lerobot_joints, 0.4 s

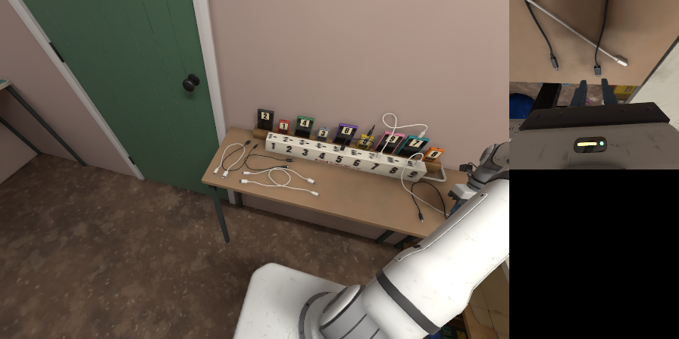R joints 35 48 85 -16 62 -37, 490 -373 58, -34 -7 -94, 19 -98 0, 27. Torso joints 480. Base. Camera -4 172 705, 59 19 -78, 30 -95 0
{"j1.pos": 35.4, "j2.pos": 47.7, "j3.pos": 85.1, "j4.pos": -16.3, "j5.pos": 62.2, "j6.pos": -36.6, "grip.pos": 25, "t1.pos": 480.0, "forward.pos": 0.0, "left.pos": 0.0, "turn_left.pos": 0.0}

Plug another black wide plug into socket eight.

{"j1.pos": 35.7, "j2.pos": 50.7, "j3.pos": 84.6, "j4.pos": -17.8, "j5.pos": 59.2, "j6.pos": -38.4, "grip.pos": 29, "t1.pos": 480.1, "forward.pos": -0.1, "left.pos": 0.0, "turn_left.pos": 0.0}
